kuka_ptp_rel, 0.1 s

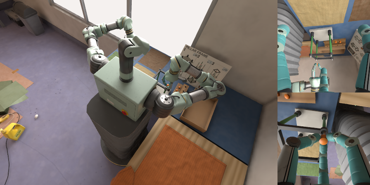R joints 80 36 -67 140 -135 136 74, 325 -145 1046, 0 0 -100, -92 39 0, 14, tips 0 -16 146, 14 7 146, -12 6 145. L joints 72 58 -63 103 -101 103 31, 453 231 1051, -10 -54 -84, 93 26 -27, 142, tips 0 82 147, 71 -41 147, -71 -41 147. Torso joints 418. Base. Camera -314 -267 1875, 47 26 -85, 58 -81 7

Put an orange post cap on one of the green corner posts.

R: PTP_REL {A1 -0.39, A2 0.02, A3 -0.30, A4 0.11, A5 -0.43, A6 -0.23, A7 0.13}
R: GRIP(0.0)
